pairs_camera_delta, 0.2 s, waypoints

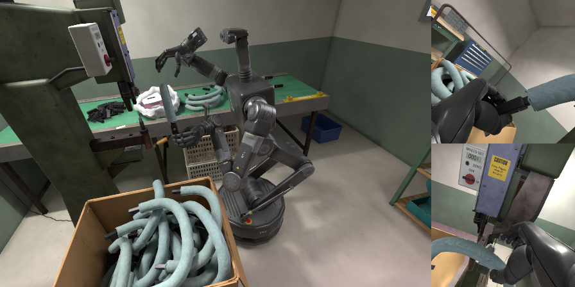R -227 -340 975, -25 96 15, -94 -20 -28, 64, tips 15 7 125, 21 86 125, 4 86 125, -13 87 122, -27 85 110. L -178 -31 902, -96 24 -13, -21 -39 89, 15, tips 16 -29 124, 22 -57 125, 5 -61 125, -12 -64 121, -28 -56 110. Base. Camera 1494, -7 -82 -57

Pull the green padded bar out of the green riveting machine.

R: position x=-13 y=+33 z=+11 rotation rx=-1.1 ry=+2.1 rz=-2.0 grip=-4 thumb thumb_x=+1 thumb_y=+4 thumb_z=+0 index index_x=+0 index_y=-3 index_z=+0 middle middle_x=+0 middle_y=-1 middle_z=+0 ring ring_x=+0 ring_y=-2 ring_z=+0 little little_x=-1 little_y=+0 little_z=-1 | L: position x=-1 y=+0 z=+0 rotation rx=+0.7 ry=-0.1 rz=+0.1 grip=-15 thumb thumb_x=+13 thumb_y=-45 thumb_z=-25 index index_x=-2 index_y=+22 index_z=-10 middle middle_x=+0 middle_y=+15 middle_z=-7 ring ring_x=+0 ring_y=+7 ring_z=-2 little little_x=+0 little_y=-1 little_z=+0 | base forward=+0 left=+0 turn_left=+0.0
